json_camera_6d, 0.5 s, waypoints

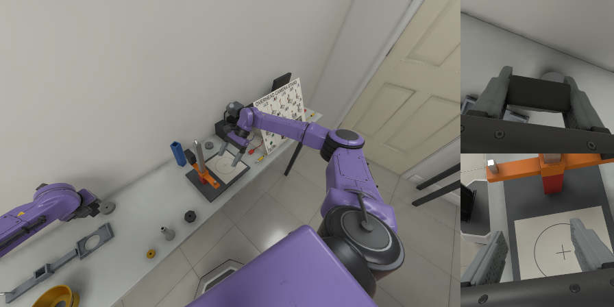R -13 24 704, -45 84 30, -70 -54 47, 78. L -546 205 588, -39 37 84, 58 -61 54, 60. Base. Camera 660, 0 -66 -75
{"right": {"position": [-0.013, 0.024, 0.704], "rotation": [-0.557, -0.005, -0.831, -0.698, -0.539, 0.471], "gripper": 0.078}, "left": {"position": [-0.546, 0.205, 0.588], "rotation": [-0.717, -0.697, -0.019, 0.580, -0.612, 0.538], "gripper": 0.060}, "base": [0.000, 0.000, 0.000]}

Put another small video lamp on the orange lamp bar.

{"right": {"position": [-0.012, 0.024, 0.704], "rotation": [-0.556, -0.005, -0.831, -0.698, -0.540, 0.471], "gripper": 0.078}, "left": {"position": [-0.397, 0.144, 0.618], "rotation": [-0.310, -0.937, 0.163, 0.944, -0.284, 0.166], "gripper": 0.050}, "base": [0.000, 0.000, 0.000]}
